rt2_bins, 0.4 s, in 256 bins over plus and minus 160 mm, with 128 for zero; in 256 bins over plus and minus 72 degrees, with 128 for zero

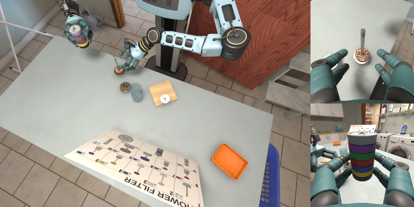R 446 -249 189, 66 75 -7, 75 -66 0, 43, tips 19 -29 131, 19 30 131, -19 30 131, -19 -29 131. L 414 -61 89, 40 -64 -66, -85 -53 0, 60, tips 19 38 131, 19 -38 131, -19 -38 131, -19 38 131. Base. Camera 794 294 725, -34 -17 -93, -41 91 -1

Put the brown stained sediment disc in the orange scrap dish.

0 128 128 128 128 128 128 191 128 128 128 128 128 128 128 128 128 128 128 128 128 128 128 128 128 128 116 128 128 128 128 128 128 128 128 128 128 128 128 128 128 128
